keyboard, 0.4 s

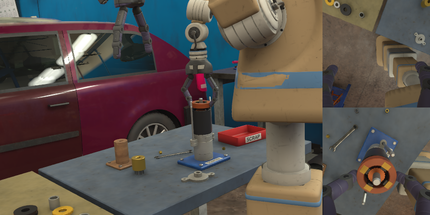R 116 258 1342, 0 100 0, 91 0 -41, 56, tips 0 -36 146, 0 36 146. L -67 44 930, 0 100 0, 43 0 90, 126, tips 0 75 146, 0 -74 147. Base. Camera 470, -1 19 98, 100 7 0

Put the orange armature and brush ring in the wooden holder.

R> r7 x15
